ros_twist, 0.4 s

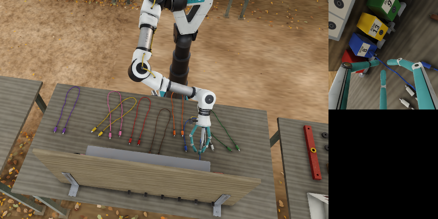R 710 -98 132, 67 -22 -71, -67 23 -70, 25, tips 0 -19 200, 16 9 200, -16 9 199. Base. Camera 1186 -473 1426, -50 16 -85, 23 97 5

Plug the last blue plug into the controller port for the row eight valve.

twist: {linear: {x: -0.222, y: -0.007, z: -0.027}, angular: {x: 0.00, y: -0.01, z: 0.22}}
gripper: {position: 0.025}
thumb: {thumb_x: 0.000, thumb_y: 0.000, thumb_z: 0.000}
index: {index_x: 0.000, index_y: 0.000, index_z: 0.000}
middle: {middle_x: 0.000, middle_y: 0.000, middle_z: 0.000}
cmd_vel: {linear: {x: 0.000, y: 0.000}, angular: {z: 0.000}}
